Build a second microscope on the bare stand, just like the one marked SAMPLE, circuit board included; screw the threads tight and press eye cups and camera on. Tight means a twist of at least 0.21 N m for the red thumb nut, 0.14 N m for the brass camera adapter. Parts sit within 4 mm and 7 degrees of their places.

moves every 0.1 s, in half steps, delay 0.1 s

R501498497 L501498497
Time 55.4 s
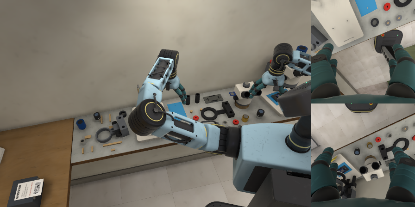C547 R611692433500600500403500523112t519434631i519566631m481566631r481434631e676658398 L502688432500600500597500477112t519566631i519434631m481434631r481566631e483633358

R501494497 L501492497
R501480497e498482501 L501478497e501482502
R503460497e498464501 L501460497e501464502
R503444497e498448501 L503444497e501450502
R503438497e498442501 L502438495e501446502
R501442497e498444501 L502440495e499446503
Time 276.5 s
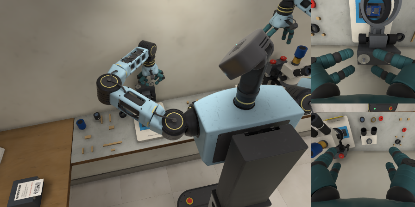C547 R620648472500600499402500481101t518441631i519559631m481559631r481441631e670628426 L479701473500600500402500480031t519523609i519477609m481477609r481523609e444643403

L583510471e516488520
L600536465e519498529
L609554462499500498500e521504535
L614568462e529508545
L613576460t500504502i500496502m500496502r500504502e536510551
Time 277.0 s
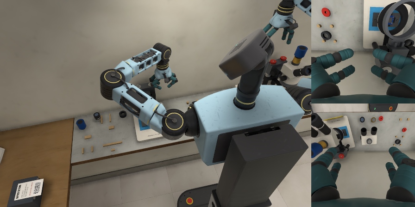C547 R620648472500600499402500481101t518441631i519559631m481559631r481441631e670628426 L494704468500600500402500480031t519523609i519477609m481477609r481523609e447641407

L611580461t500515513i500483516m500483516r500517516
L609584462t500525521i500475522m500475522r500525522
L608586462t500536517i500463517m500463517r500537517
L604590464t500525509i500475509m500474509r500526509
L600592465i500483502m500482502r500518502
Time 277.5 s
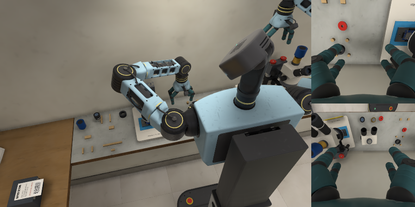C547 R620648472500600500402500481101t518441631i519559631m481559631r481441631e670628426 L519722460500600500402500480096t519557631i519445631m481445631r481554631e456644419

L594594467t500505500i500493500m500493500e571542559
L579590473e567538550
L562580477e557538539
L539562484
L522544490
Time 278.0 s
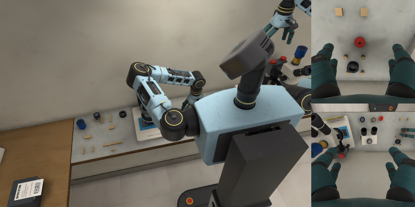C547 R620648472500600499402500481101t518441631i519559631m481559631r481441631e670628426 L536740455500600500402500480112t519566631i519434631m481434631r481566631e469652430

L509526495
hold
hold
hold
hold
hold
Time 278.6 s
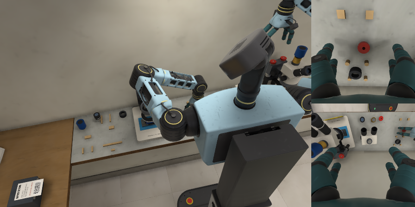C547 R620648472500600499402500481101t518441631i519559631m481559631r481441631e670628426 L538744454501600500402501480112t519566631i519434631m481434631r481566631e472655432

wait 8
Lt500488500i500512500m500512500r500488500
hold
Lt500490499i500511499m500511499r500489499
Lt500491499i500510499m500510499r500490499
Lt500489500i500511500m500511500r500489500
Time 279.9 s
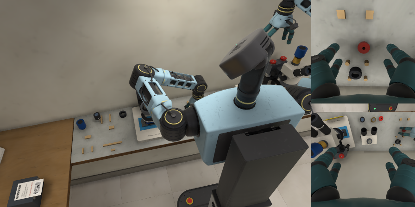C547 R620648472500600499402500481101t518441631i519559631m481559631r481441631e670628426 L538744454501600500402501480093t519554632i519445631m481445631r481555631e472655432

Lt500488500i500512500m500512500r500488500
Lt500488500i500512500m500512500r500488500
Lt500489500i500511500m500512500r500489500
Lt500488500i500512500m500512500r500488500
Lt500488500i500512500m500512500r500488500
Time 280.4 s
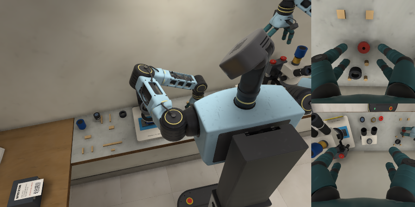C547 R620648472500600499402500481101t518441631i519559631m481559631r481441631e670628426 L538744454501600500402501480056t519535631i519463631m481464631r481537631e472655432

Lt500488500i500512500m500512500r500488500
Lt500494500i500510500m500507500r500489500
Lt500496500i500506500m500506500r500494500
Lt500498499i500503499m500503499r500498499
Lt500494498i500507498m500508498r500493498
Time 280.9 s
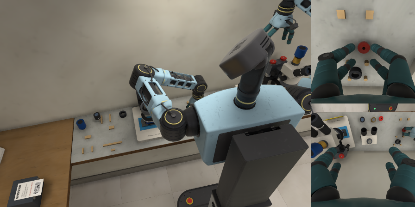C547 R620648472500600499402500481101t518441631i519559631m481559631r481441631e670628426 L538744454501600500402501480029t519522631i519477631m481477631r481523631e472655432

Lt500499500i500501500m500502500r500499500
L497502497
L497506499
L497516499500502500500t500501500r500501500
L497528499
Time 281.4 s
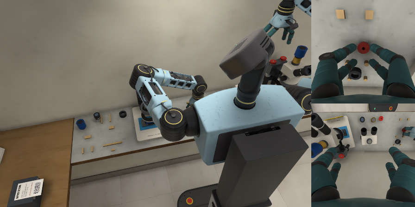C547 R620648472500600499402500481101t518441631i519559631m481559631r481441631e670628426 L537745454501600500402501480026t519520631i519479631m481479631r481521631e472655432

L497538499
L497542499501500502500
L497540497
L497530497
L499518496
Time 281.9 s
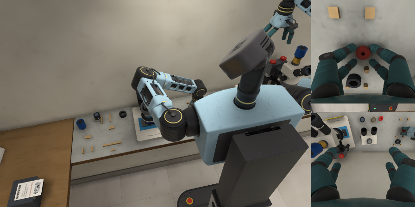C547 R620648472500600499402500481101t518441631i519559631m481559631r481441631e670628426 L537752454500600500402500481026t519521631i519479631m481479631r481521631e474660433

L499508498
hold
hold
Lt500496500i500505500m500505500r500490500
hold
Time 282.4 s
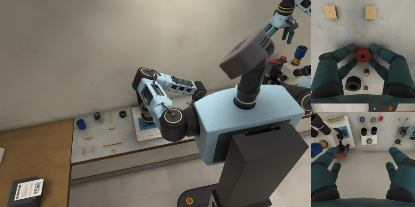C547 R620648472500600500402500481101t518441631i519559631m481559631r481441631e670628426 L537754454500600500402500481026t519521631i519479631m481479631r481521631e474661433

Lt500496500i500505500m500505500r500495500
Lt500496500i500505500m500505500r500497500
Lt500496500i500505500m500505500r500498500
Lt500498500i500502500m500502500r500499500
Lt500497499i500506498m500506498r500493498
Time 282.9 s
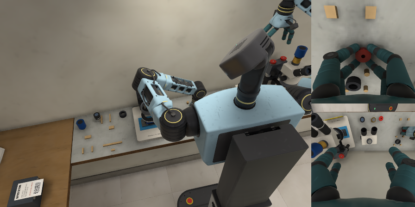C547 R620648472500600499402500481101t518441631i519559631m481559631r481441631e670628426 L537754454500600500402500481013t519514631i519486631m481487631r481513631e474661433

Lt500493497i500512495m500511495r500488495
Lt500491496i500516493m500515493r500484493
Lt500491496i500516493m500513494r500485493
Lt500493498r500489495
hold
